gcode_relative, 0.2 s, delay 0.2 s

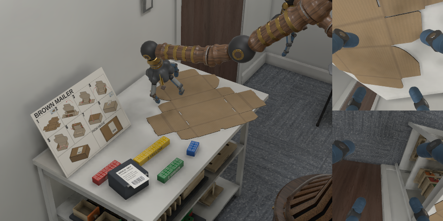R 651 -246 111, 10 14 -99, 32 93 16, 142, tips 0 -84 180, 77 0 180, 0 77 180, -77 0 180. L 772 420 98, 8 -42 -91, -18 89 -43, 141, tips 0 84 180, 76 0 179, 0 -76 179, -76 0 179. Base. Camera -700 1735 1445, 60 -53 -60, -67 -74 -1

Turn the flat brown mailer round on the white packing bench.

T1 G91 G1 X3.1 Y47.0 Z-2.9 A1.6 B-0.9 C-3.5 S149.8
T2 G91 G1 X-0.6 Y2.0 Z-5.9 A0.0 B0.0 C0.0 S149.7
